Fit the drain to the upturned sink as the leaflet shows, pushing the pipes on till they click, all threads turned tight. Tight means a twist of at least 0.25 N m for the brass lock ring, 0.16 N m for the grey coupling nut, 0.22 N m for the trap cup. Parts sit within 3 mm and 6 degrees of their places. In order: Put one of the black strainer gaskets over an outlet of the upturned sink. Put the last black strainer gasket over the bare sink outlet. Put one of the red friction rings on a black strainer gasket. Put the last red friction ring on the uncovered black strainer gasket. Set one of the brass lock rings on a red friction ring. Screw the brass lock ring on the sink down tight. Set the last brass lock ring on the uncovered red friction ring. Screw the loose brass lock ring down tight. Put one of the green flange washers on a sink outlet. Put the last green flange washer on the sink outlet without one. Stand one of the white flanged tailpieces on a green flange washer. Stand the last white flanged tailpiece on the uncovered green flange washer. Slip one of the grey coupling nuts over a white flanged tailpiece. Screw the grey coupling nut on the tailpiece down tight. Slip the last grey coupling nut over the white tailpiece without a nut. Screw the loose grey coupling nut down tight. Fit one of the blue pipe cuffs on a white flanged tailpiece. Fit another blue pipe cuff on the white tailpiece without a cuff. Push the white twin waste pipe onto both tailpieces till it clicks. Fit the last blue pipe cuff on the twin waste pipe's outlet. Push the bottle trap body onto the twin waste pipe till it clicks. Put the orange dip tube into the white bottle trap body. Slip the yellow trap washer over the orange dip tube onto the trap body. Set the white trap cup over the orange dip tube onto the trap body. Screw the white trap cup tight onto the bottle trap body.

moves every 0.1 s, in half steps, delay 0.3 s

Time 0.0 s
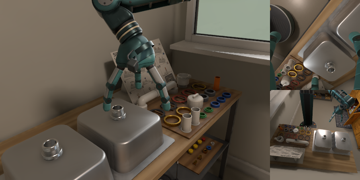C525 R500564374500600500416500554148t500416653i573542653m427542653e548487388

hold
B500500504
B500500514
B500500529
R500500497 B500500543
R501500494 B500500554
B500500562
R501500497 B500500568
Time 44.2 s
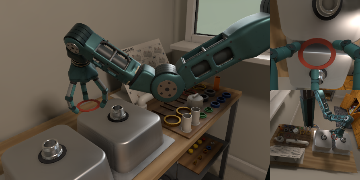C525 R456586407501600500539500408077t500458652i543525652m458524652e520560387

R439520419500466502500i488495499
R442526429498470502500i488495499
R458530455498480502500i488495499
R476530478498490502500i488495498
R492518495500496502500i488495498
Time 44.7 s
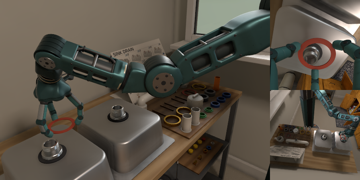C525 R439590382501600501568500427077t500458652i543525652m458524652e514549375

R498504500i488495498
Ri488495498
Ri488495498
R500504500i488495498
R500516502i488495498
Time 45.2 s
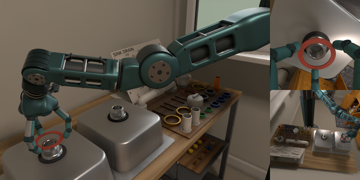C525 R433595375500600500575500434077t500458652i543525652m458524652e512542372

R500528502i488495498
R500532500i488495498
R500528500i488495498
R500522500i488495499
R500518500i488495499
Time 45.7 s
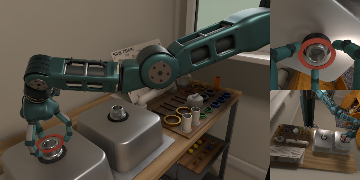C525 R433599375500600500575500434077t500458652i543525652m458524652e512543372

R500516500i488495499
R500514500t500506499i491496499m509495499
R500508500t500502500i497499500m503498500
Rt500499500i501500500m499500500
Rt500499500i501501500m499501500
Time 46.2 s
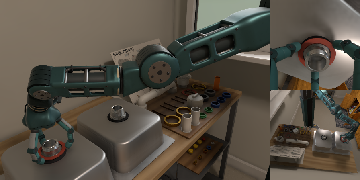C525 R433605375500600500575500434077t500458652i543525652m458524652e512542372

Rt500498500i501501500m498501500
Rt500498500i502501500m498501500
Rt500493500i505503500m496503500
Rt500487500i509505500m491505500
Ri506504500m494504500
Ri502501500m497502500
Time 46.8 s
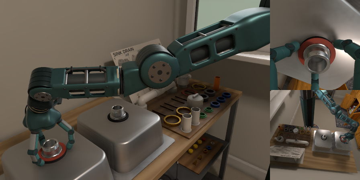C525 R433606375500600500575500434082t500455653i545526652m456525652e512542372

Ri499499500
hold
hold
R500482500
R500464502t500501500i498499500m501499500
R507448507500502500500t500503500i495497500m505497500
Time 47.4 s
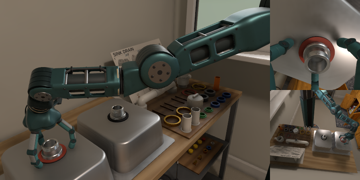C525 R433606375500600500575500434100t500442653i551529653m449529653e512542372

R517440517500506500500t500501500i499499500m501499500
R537444539500512500500t500503500i496498500m504498500
R557458561500518498500t500499500i501501500m499501500
R568472575500522498500
R571482580500524498500
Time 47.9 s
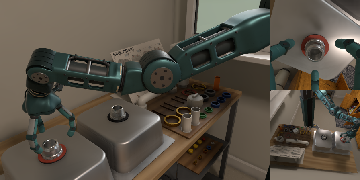C525 R436594378499600500573501432095t500444653i548528653m452528653e513546373

R571488580500526498500
R569490581500528498500
R569494581500528498500
R569498583500528498500
R569498585502530498500
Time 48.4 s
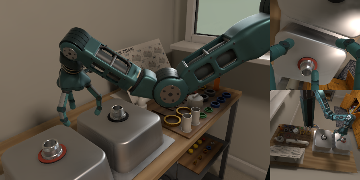C525 R454587399499600500556500417097t500443653i549528653m451528653e521561382

R569500583502532498500
R567502583500532498500
R565502583500532500500
R567504583502532500500
R569504581502532502500
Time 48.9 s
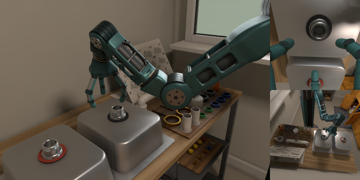C525 R474586421500600500531500405097t500443653i549528653m451528653e529570393

R567506581502534502500
R567506581502534502500
R567508579502534504500
R569510579504534504500
R569510579502534502500
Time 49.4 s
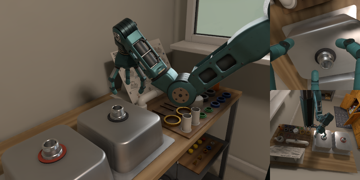C525 R492588444498600501499501400097t500443653i549528653m451528653e537574405

R569510579500534500500
R569512579500534498500
R571514576498534496500
R573516576498536496500
R572516574498534496500
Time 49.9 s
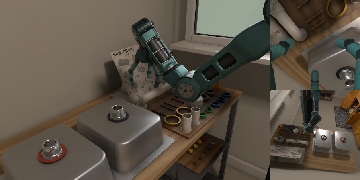C525 R511590466496600503467501406097t500443653i549528653m451528653e546577416

R572516572498532496500
R574518572498532498500
R576522570498532498500
R576522570500532500500
R576524568502532500500
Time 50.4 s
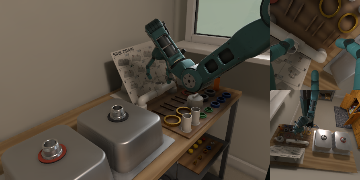C525 R531595487500600500438500421097t500443653i549528653m451528653e554574428

R578528564502530500500
R577532562502528500500
R579536560502528500500
R577542556502528500500
R574550550500526498500
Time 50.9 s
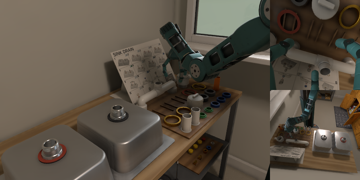C525 R553602505500600500418499443097t500443653i549528653m451528653e563570439

R562562541500520498500
R545570530502514500500
R523560514
R506544503502502500500
R500522500
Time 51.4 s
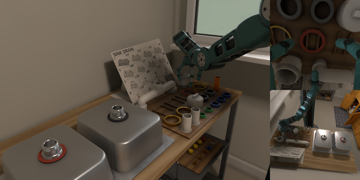C525 R572617519500600499407500463097t500443653i549528653m451528653e573563449

R498506498
hold
R500500500
hold
hold
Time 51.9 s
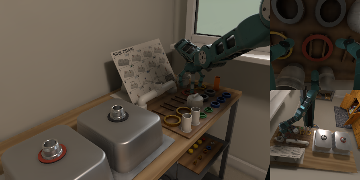C525 R574625520500600500406500465097t500443653i549528653m451528653e574561450

R498518500
R498536500
R498538500
R500530500
R500518500
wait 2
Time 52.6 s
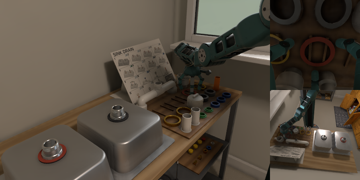C525 R574631520500600500406500465097t500443653i549528653m451528653e573559452

Rt500503500i498499500m502499500
Rt500505500i496497500m504498500
hold
Rt500504500m504497500
Rt500504500i495497500m504497500
Rt500504500m504497500
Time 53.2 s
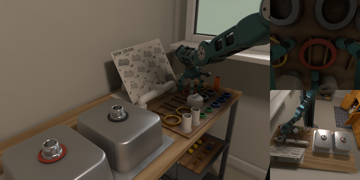C525 R574633520500600500406500465095t500446653i549528652m452528652e573558453

Rt500505500m504497500
Rt500505500i496497500m504497500
Rt500505500m504497500
Rt500505500i496497500
Rt500505500i499500500m501500500
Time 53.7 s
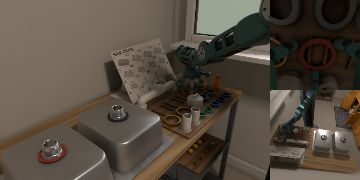C525 R574633520500600500406500465084t500452653i545526652m456525652e573558452

Rt500502500i496498500m504498500
Rt500505499i491495499m509495499
Rt500508498i486492498m514492498
Ri487493498m513493498
Rt500508498
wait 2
R500480500
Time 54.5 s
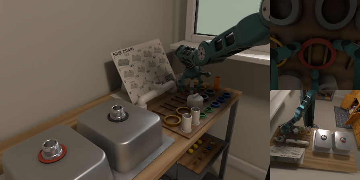C525 R574633520500600500406500465077t500458652i543525652m458524652e573558452

R500454498
R491426493500498500500
R480412482500494500500
R459422461500486500500
R437440441498478500500
R426454432498472498500i487494499m513494498
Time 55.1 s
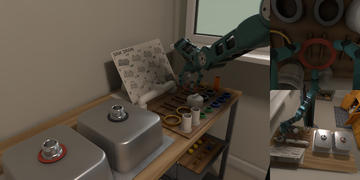C525 R573621519500600501407500464077t500458652i543525652m459524652e574562450

R420462432498470498500i487494499m513494498
R416466433498470500500i487494499m513494498
R416468433500468502500i487494498m513495498
R416470433500466500500i487494498m513495498
R416474435498468500500i487494498m513495498
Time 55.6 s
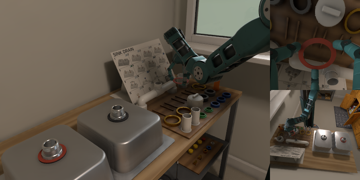C525 R554606503501600500417501444077t500458652i543525652m459524653e567572438

R414474435498468500500i487494498m513495498
R416476435498466500500i487494498m513495498
R416478433498464500500i487494498m513495498
R416480431500464500500i487494498m513495498
R418480429500466502500i487494498m513495498
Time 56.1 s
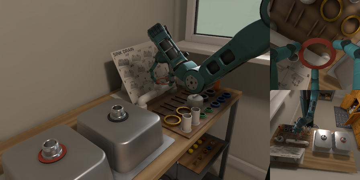C525 R531598485500600500439501421077t500458652i543525652m459524653e556576428

R420482426498466502500i487494498m513495498
R421482424498464500500i486495498m513495498
R423484422500464500500i486495498m513495498
R425486420500464500500i486495498m513496498
R429488418498466500500i486495498m513496498
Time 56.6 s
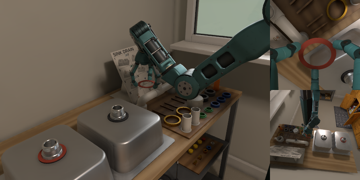C525 R508593465500600500469500405077t500458652i543525652m459524653e546575418

R435492413498466502500i486495498m513496498
R440498411500464502500i486495498m513496498
R444506410500466500500i486495498m513496498
R453514416498470500500i486495498m513496498
R469524440498480500500i486495498m513496498
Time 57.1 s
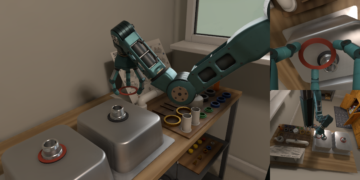C525 R489590442500600500503500400077t500458652i543525652m459524652e537574406

R485528469500490502500i486495498m513496498
R495518490500496502500i486495498m514496498
Ri486495498m514496498
Rt500507499i486495498m514496498
Ri486495498m514496498
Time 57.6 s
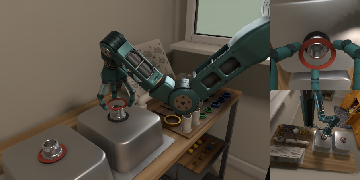C525 R480595425500600501523500403077t500458652i543525652m459524652e535576396

R500502500i486495498m514496498
R500516500i486495498m514496498
R500528500i486495498m514496498
R500532500i486495498m514496498
R500528500i486495498m514496498
R502522500i486495498m514496498
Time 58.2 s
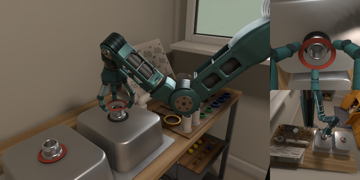C525 R479597426500600500523500403077t500458653i543525652m459524653e536576395

R500518500i486495498m514496498
R500516500i486495498m514496498
R500514500t500505499i489496499m510497499
R500508500t500502500i496499500m504499500
Rt500499500i501500500m499500500
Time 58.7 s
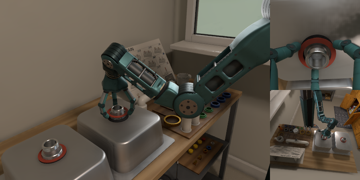C525 R480604426500600500523500403077t500458653i543525652m459524653e539579395

R500500500t500499500i501501500m499501500
Rt500498500i501501500m499501500
Rt500498500i502501500m498501500
Rt500493500i505503500m495503500
Rt500486500i509505500m491505500
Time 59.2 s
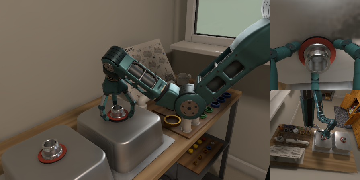C525 R480606426500600500523500403080t500456653i545526653m457525653e540579395

hold
Ri503502500m497502500
Ri499499500
hold
hold
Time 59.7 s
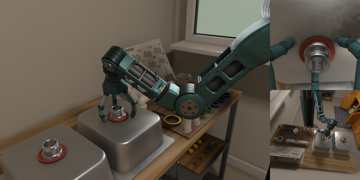C525 R480606426500600500523500403102t500443653i553531653m449530653e540579395

R500484500
R500466500t500502500i498499500m502499500
R504448502t500505500i496498500m504498500
R515440507500498500500t500504500
R544446520500496500500i496498500m504498500
R573458532500496502500t500502500i496498500m504498500
R589478539502496504500t500502500i496498500m504498500
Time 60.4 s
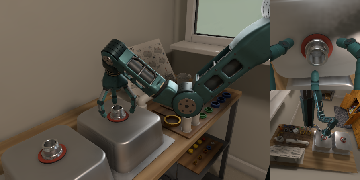C525 R480599426500600500523500403098t500444653i550529653m450529653e538577395

R592494541502496502500t500500499i499499500m501499500
R592508541t500505499i494497499m506497499
R592516541t500502500i499499500m501499500
R590524541t500503501i496498500m504498500
R588534539500502496500t500500501i501501500m498501500
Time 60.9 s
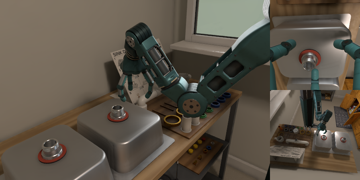C525 R499590434497600501526502404088t500447653i545526653m455526653e545582400

R583544537498502494500
R577552534498502496500m498501500
R569564530500504498500
R558576525
R540584517500504500500
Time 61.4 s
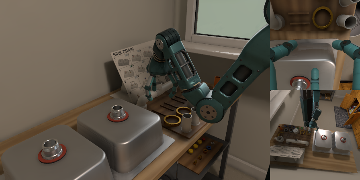C525 R523598445499600500526501403083t500450653i543525652m457525652e563590403

R523582510
R510566505
R502544502
R500522500
hold
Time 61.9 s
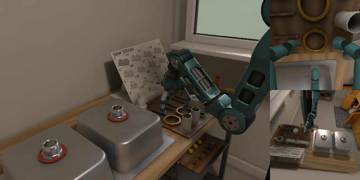C525 R537618451500600499523499403084t500450653i543525652m456525653e580596394

hold
hold
R500518500
R502536500
R502536500
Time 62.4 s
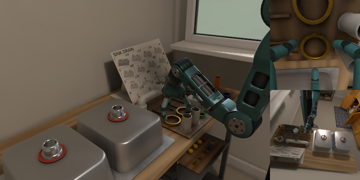C525 R537624451500600500523500403084t500450653i543525652m456525653e582597392

R500530500
R500516500
R500504500
hold
Rt500503499i498499500m502499500
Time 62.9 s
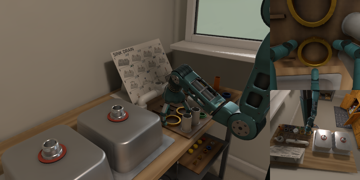C525 R538632451500600500523500403084t500450653i543525652m456525653e584597390

Rt500505499i496498500m504497500
Rt500505500i496498500
Rt500505500i496498500m504497500
Rt500505500i496498500m504497500
Rt500499500i496498500m501500500
Rt500501500i499500500m501499500
Rt500506499i493496499m508495499
